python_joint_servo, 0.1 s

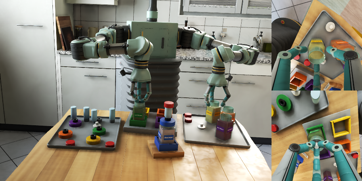R joints 81 35 -81 108 -135 118 97, 453 -145 142, 0 0 -100, -42 91 0, 7, tips 0 -12 145, 10 6 145, -10 6 145. L joints 71 50 -75 117 -140 118 75, 415 241 108, 0 0 -100, 64 77 0, 61, tips 0 39 146, 33 -19 146, -33 -19 146. Torso joints 335. Base. Camera 1587 -380 525, -94 18 -28, 18 98 4
right.servo_j([1.414, 0.604, -1.412, 1.878, -2.363, 2.068, 1.701])
right.gripper.move(0.007)
right.move_thumb(0.000, -0.012, 0.145)
right.move_index(0.010, 0.006, 0.145)
right.move_middle(-0.010, 0.006, 0.145)
left.servo_j([1.247, 0.876, -1.313, 2.045, -2.441, 2.065, 1.309])
left.gripper.move(0.061)
left.move_thumb(0.000, 0.039, 0.146)
left.move_index(0.033, -0.019, 0.146)
left.move_middle(-0.033, -0.019, 0.146)
torso.move(0.335)
base.move(0.000, 0.000, 0.000)

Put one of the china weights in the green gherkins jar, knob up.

right.servo_j([1.417, 0.604, -1.411, 1.881, -2.361, 2.071, 1.701])
right.gripper.move(0.000)
right.move_thumb(0.000, -0.002, 0.140)
right.move_index(-0.003, -0.002, 0.137)
right.move_middle(0.003, -0.002, 0.137)
left.gripper.move(0.052)
left.move_thumb(0.000, 0.031, 0.146)
left.move_index(0.027, -0.015, 0.146)
left.move_middle(-0.026, -0.015, 0.146)
